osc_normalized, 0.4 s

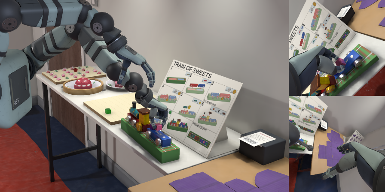R 550 -90 328, 0 0 -100, 100 0 0, 81, tips 13 -10 103, 18 89 104, 3 90 105, -11 90 102. L 606 94 107, 0 0 -100, -82 -57 0, 9, tips 13 -24 104, 13 -53 105, 6 -38 53, -8 -36 47. Base. Camera 729 -1238 685, -12 94 -33, 99 13 1

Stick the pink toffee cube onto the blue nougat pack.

[0.000, 0.000, 0.000, 0.000, 0.000, 0.000, -1.00, 0.000, 0.000, 0.000, 0.000, 0.000, 0.000, 0.000, 0.000, 0.000, 0.000, 0.000, 0.000, -0.001, 0.024, -0.030, 0.014, 0.003, 0.014, 1.00, 0.000, 0.000, 0.000, 0.000, 0.000, 0.000, 0.000, 0.000, 0.000, 0.000, 0.000, 0.000, 0.000, 0.000, 0.000]
